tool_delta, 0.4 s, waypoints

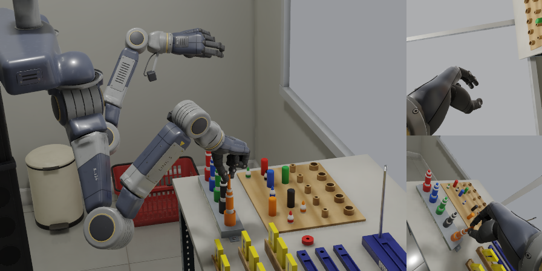R 35 753 1441, 4 100 8, 75 -8 66, 0, tips 16 37 124, 17 54 126, 6 45 63, -10 43 56, -22 42 51. L 10 582 1900, 69 41 59, -72 34 61, 33, tips 15 -22 124, 24 -71 125, 6 -71 125, -10 -40 66, -21 -39 59. Base. Camera 905, -2 41 91, 100 4 0

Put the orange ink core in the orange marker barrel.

R499498527500500500500t502512496i502488496m500500500r500499500l500500500 L500500500500500500499t500500500i500500500m500500500r500500500l500500500 B500500500
